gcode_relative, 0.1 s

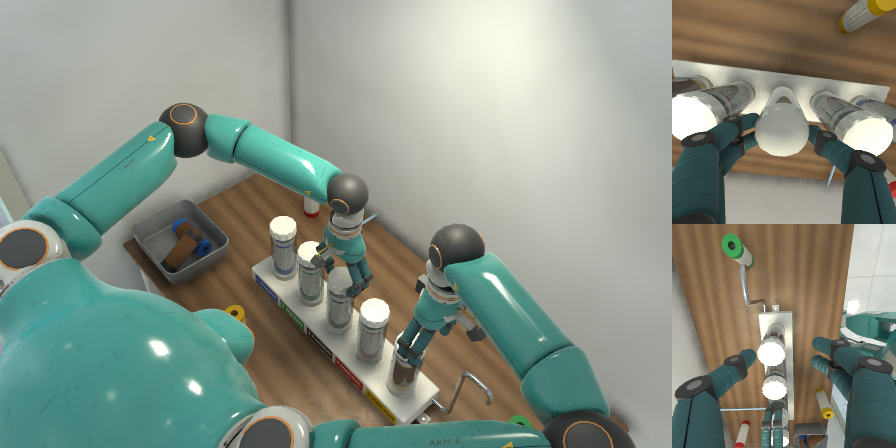R 372 -259 302, 0 0 -100, -98 20 0, 61, tips 0 -40 146, 12 39 147, -12 38 147. L 450 -28 207, 1 0 -100, 14 99 1, 48, tips 0 32 145, 12 -34 147, -12 -33 146. Base. Camera -143 -412 1128, 56 38 -73, 60 -80 4

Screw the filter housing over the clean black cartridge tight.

T1 G91 G1 X0.0 Y0.0 Z0.0 A0.0 B0.0 C0.0 S61.7
T2 G91 G1 X0.1 Y0.3 Z-0.5 A0.4 B0.0 C-8.4 S32.1
T2 M100 (thumb) 0.0 -1.1 -0.5
T2 M100 (index) 0.0 2.5 -1.4
T2 M100 (middle) 0.0 1.7 -0.5
